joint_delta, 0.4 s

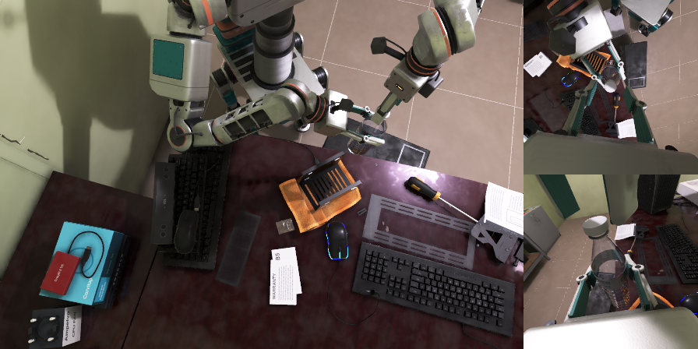R joints 51 31 -43 123 -149 72 -7, 587 -13 266, 53 73 -43, 81 -59 0, 55. L joints 125 -2 -100 56 -100 121 -148, 580 -21 386, 0 0 -100, -27 96 -1, 61. Torso joints 249. Camera 764 -463 1111, -25 14 -96, 49 87 0

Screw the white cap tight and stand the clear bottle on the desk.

R490526521499521489492496 L494578528524540527574501
